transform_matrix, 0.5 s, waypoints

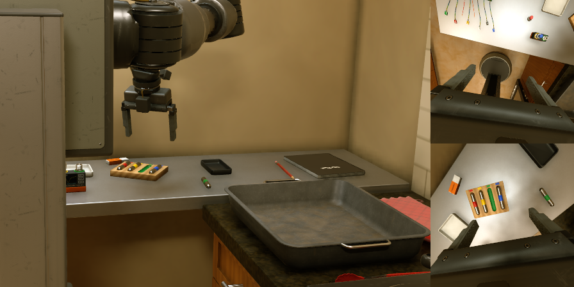R 621 -384 125, 19 -12 -97, -54 -84 0, 110. L 457 -9 313, 0 0 -100, 0 -100 0, 110. Camera -1141 8 537, 93 -30 -23, -30 -95 4
right matrix: 0.817 -0.544 0.189 0.621 -0.530 -0.839 -0.124 -0.384 0.226 0.001 -0.974 0.125; gripper: 0.110
left matrix: 1.000 0.001 -0.001 0.457 0.001 -1.000 0.000 -0.009 -0.001 0.000 -1.000 0.313; gripper: 0.110

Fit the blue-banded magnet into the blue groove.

done
